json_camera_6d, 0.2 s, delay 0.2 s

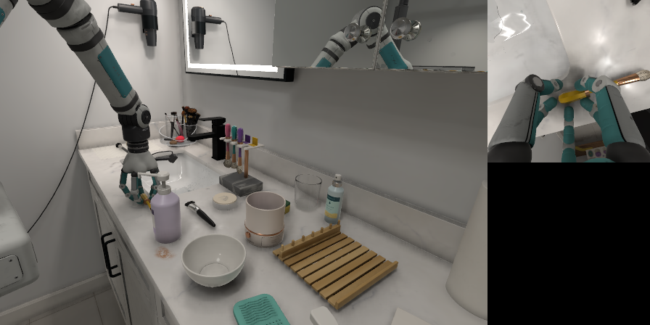R -318 104 852, -2 94 34, -62 25 -75, 42, tips 0 -29 147, 27 -9 147, 17 23 147, -17 23 147, -28 -9 147. Base. Camera 415, 2 -94 -34
{"arm": {"position": [-0.318, 0.104, 0.852], "rotation": [0.787, 0.225, -0.574, -0.616, 0.252, -0.746], "gripper": 0.042, "thumb": [0.000, -0.029, 0.147], "index": [0.027, -0.009, 0.147], "middle": [0.017, 0.023, 0.147], "ring": [-0.017, 0.023, 0.147], "little": [-0.028, -0.009, 0.147]}, "base": [0.000, 0.000, 0.000]}

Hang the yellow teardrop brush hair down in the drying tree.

{"arm": {"position": [-0.317, 0.105, 0.853], "rotation": [0.787, 0.226, -0.574, -0.617, 0.254, -0.745], "gripper": 0.026, "thumb": [0.000, -0.020, 0.147], "index": [0.021, -0.007, 0.147], "middle": [0.014, 0.018, 0.147], "ring": [-0.011, 0.016, 0.147], "little": [-0.019, -0.006, 0.147]}, "base": [0.000, 0.000, 0.000]}
